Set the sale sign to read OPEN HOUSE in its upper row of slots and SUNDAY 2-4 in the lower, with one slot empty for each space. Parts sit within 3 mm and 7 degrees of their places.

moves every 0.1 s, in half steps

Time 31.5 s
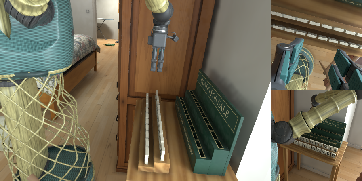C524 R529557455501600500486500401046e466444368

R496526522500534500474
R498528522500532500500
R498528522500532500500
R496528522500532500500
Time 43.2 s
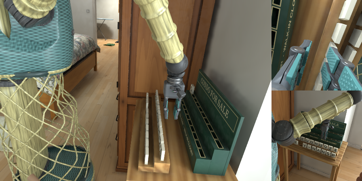C524 R545603426504600500400504505030e481459374

R449512412
R449512412499500504500
R449512412
R449514412499500504500e438512446
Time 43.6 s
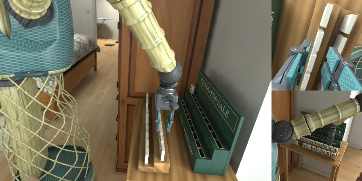C524 R534606406502600501400502505030e467462359

R451514414e437514450
R451518431
R452524449
R459524474
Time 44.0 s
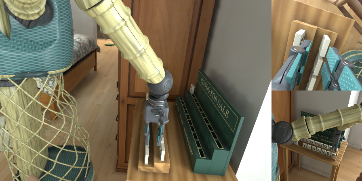C524 R524611392501600501400501505030e454466348

R471520494
R485512500
hold
R498500501
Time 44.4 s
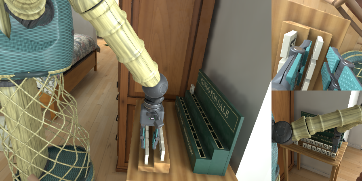C524 R521613392501600500400501505030e452467347

hold
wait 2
R499498502
R499496502
hold
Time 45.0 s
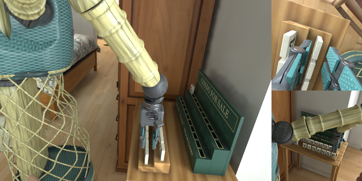C524 R521613392501600500400501505030e452467347

hold
R499500502
hold
R499516502
R499546502499502502500
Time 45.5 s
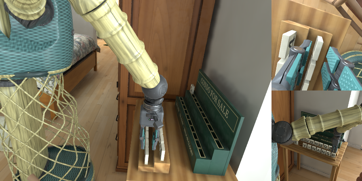C524 R521616392500600500400500505030e453468348

R498558501499502502492
R500542500
R499518502
R498504501
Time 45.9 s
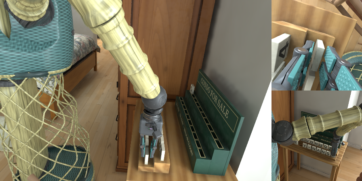C524 R520624392499600500400499506022e459472350

hold
hold
R502498501500500500487
hold
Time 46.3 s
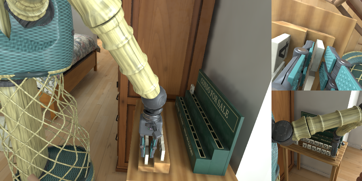C524 R521624392500600500400500506017e459472349

R499498502
hold
hold
R499498502500500500497
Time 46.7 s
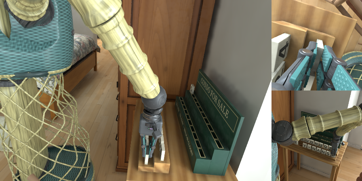C524 R521624392500600500400500506012e459472350

R499488502500500500504
R499468502
R502446501
R504426501
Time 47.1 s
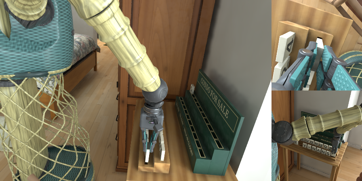C524 R521615392500600500400500506011e455469348

R507414506500500500500
R515406514
R525418536500500500500
R540444567
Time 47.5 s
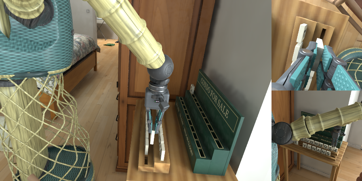C524 R525597398501600500400501506011e449460348

R547472587501500498500
R549488594503500497500
R547492594
R547492594504500495500
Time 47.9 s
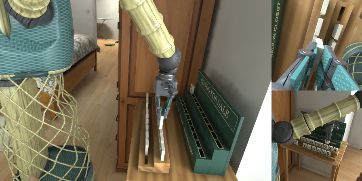C524 R536594418502600501400502506011e464456360

R548494596504500495500e568486564
R548494596503500497500e565488565
R548492596503500497500e561494564
R549492594504500495500e557496565
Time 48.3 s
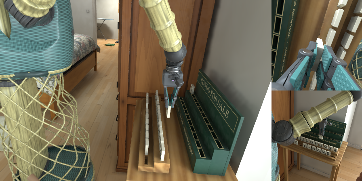C524 R547592439504600503400504506011e479453375

R547494594504500495500e554498567
R547494596504500495500e552500568
R548492596e550502568
R549492594503500497500e546504566
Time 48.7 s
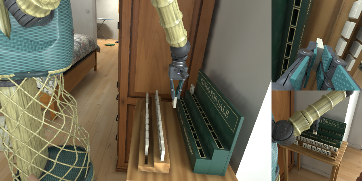C524 R557591460507600504400507506011e491453390

R547494594504502495500e543506570
R547494594504500495500e541506571
R547492594503500497500
R549492592503500497500
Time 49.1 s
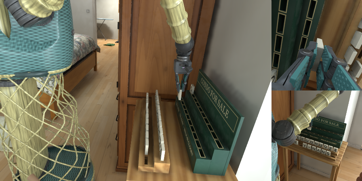C524 R568589481509599506401509507011e501455406

R555496586504500495500
R566502576
R573506559503500497500
R575510535501500496500
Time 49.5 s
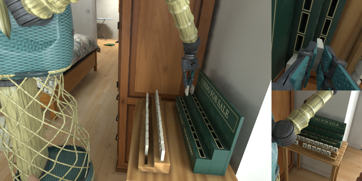C524 R583590496511599508401511507011e509462420

R566510516501500496500e521534531
R551510503e513526520
R532506498
R513502497
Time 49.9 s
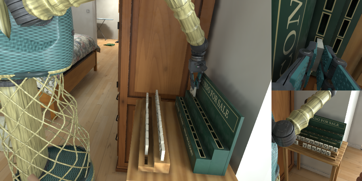C524 R592592497512599508401512507011e512469425

hold
hold
hold
hold
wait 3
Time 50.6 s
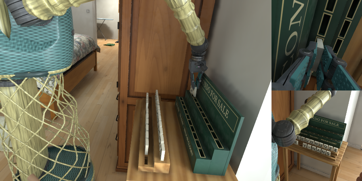C524 R592592497513599508401512507011e512469425

R500502500
R499506502
R501508504
R501508504
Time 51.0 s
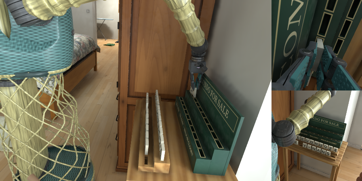C524 R593593497512599508401512507011e512469425

R499508502
R498506499
R499506496
R501506498496500499500
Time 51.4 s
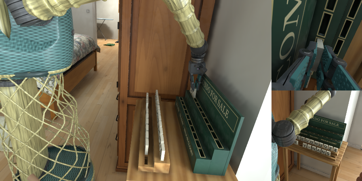C524 R593595497513599508401512507011e513470425

R501506502492500500500
R503508505489500501500
R505510505492500500500
R505508505492500498500
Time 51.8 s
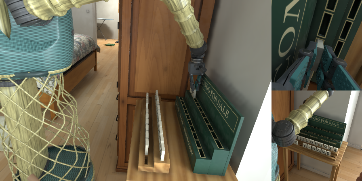C524 R593597498512599502401511506012e514471430

R503506503494500498500
R503506503496500499510
R502506501498500499508
hold
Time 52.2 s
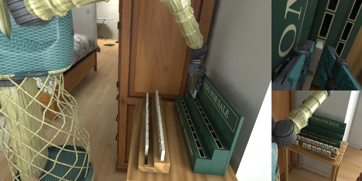C524 R594598498511599499401511506020e515471433

R500500500
hold
hold
hold
